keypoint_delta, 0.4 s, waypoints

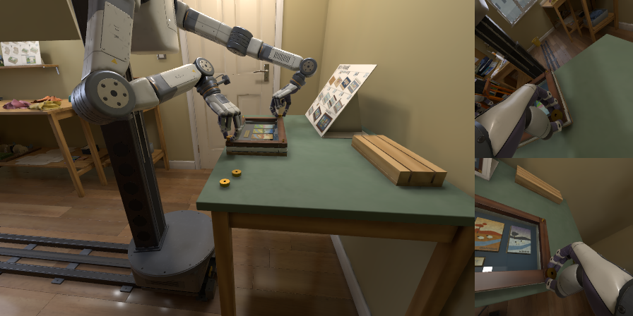R -31 215 681, 0 100 0, 77 0 -64, 17, tips 15 29 124, 24 62 125, 6 62 125, -10 43 56, -22 42 51. L 193 214 995, -1 100 1, 100 1 -6, 19, tips 15 -29 124, 24 -63 125, 6 -63 125, -10 -43 55, -22 -42 51. Base. Camera 1078, -1 40 92, 100 3 0

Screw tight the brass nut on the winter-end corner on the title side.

R499498502511499489491499510t501507498i499497499m500496499r500500500l500500500 L499500500487500503517500497t500496499i500502499m500502499r500500500l500500500 B500500500
